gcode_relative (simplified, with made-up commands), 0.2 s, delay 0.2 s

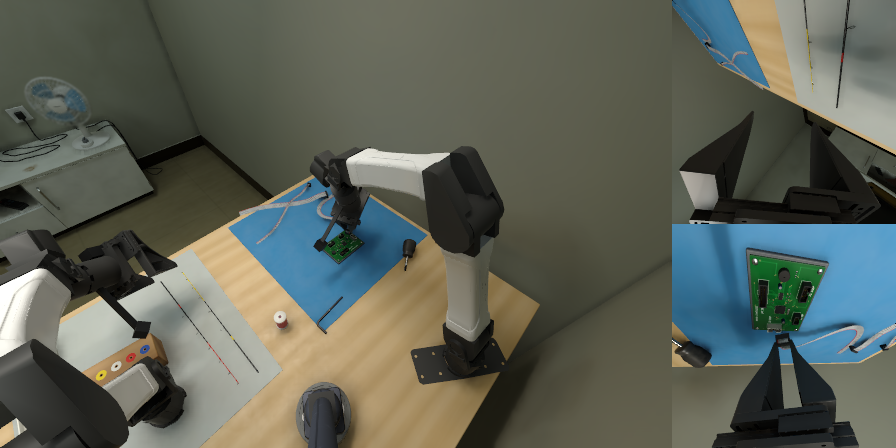R 414 -116 57, 36 -24 -90, 56 83 0, 16. L 297 328 109, 73 -31 -61, -9 84 -53, 75. Camera -82 -11 642, 66 -9 -75, -14 -99 0

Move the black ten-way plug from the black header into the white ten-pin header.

T1 G91 G1 X0.9 Y-6.0 Z-2.7 A-1.1 B-1.9 C-7.4 S6.2
